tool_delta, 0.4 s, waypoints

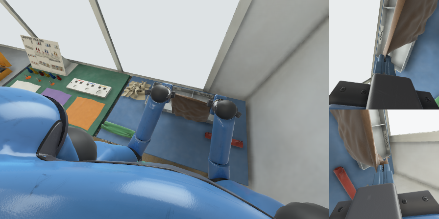R 268 572 385, 17 74 65, 22 -67 71, 2. L 28 572 457, 21 74 63, -22 67 -71, 3. Base. Camera 896, 0 86 51, 100 0 0

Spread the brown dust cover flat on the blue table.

R494499500500497500498 L494500500500497500499 B500500500
